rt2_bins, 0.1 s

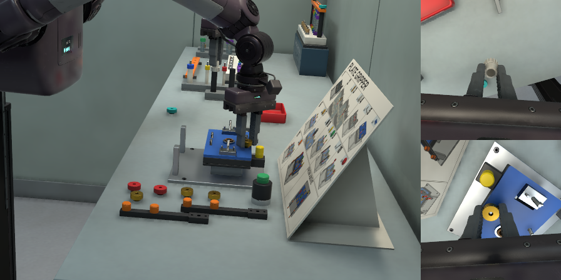R 570 -69 83, 0 0 -100, -75 -66 0, 23. L 441 305 183, 0 0 -100, -35 -94 0, 17. Base. Camera 653 -1411 525, -12 94 -32, 99 14 6

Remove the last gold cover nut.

0 128 128 128 128 128 128 166 128 128 128 128 128 128 255 128 128 128
